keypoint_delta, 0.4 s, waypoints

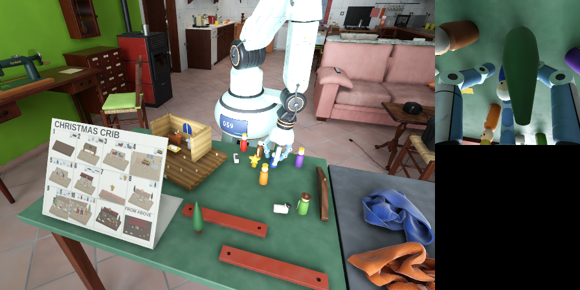R 228 523 721, -10 99 4, 72 10 -68, 42, tips 0 -29 147, 25 14 147, -25 15 146. Base. Camera 559, 0 54 84, 100 0 0

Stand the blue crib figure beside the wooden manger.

R500500500506502493493499505t500506500i496498500m504498500 B500500500
